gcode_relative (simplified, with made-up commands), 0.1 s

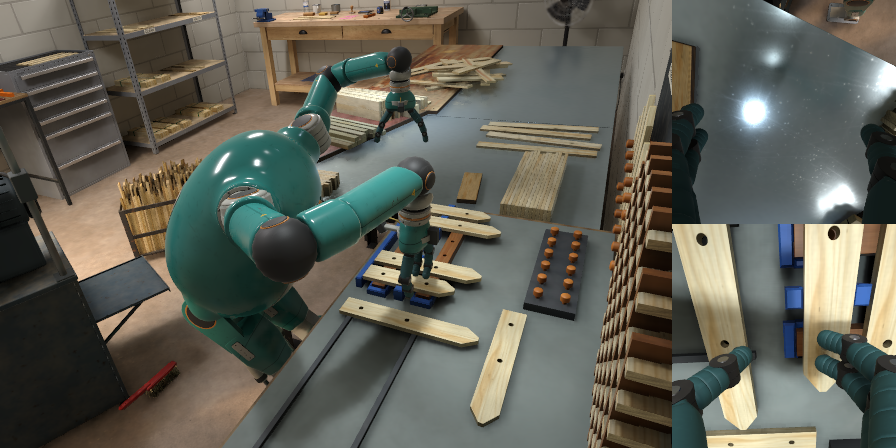R 429 -237 80, 0 1 -100, 26 97 1, 53, tips 0 -36 145, 12 35 146, -12 34 146. L 336 407 144, 0 0 -100, -100 -8 0, 126, tips 0 75 145, 12 -74 147, -12 -74 147. Base. Camera 498 -1038 691, -23 83 -50, 97 21 -9

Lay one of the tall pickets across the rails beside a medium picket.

T1 G91 G1 X-3.8 Y-19.7 Z-3.6 A0.2 B-0.7 C0.0 S53.2
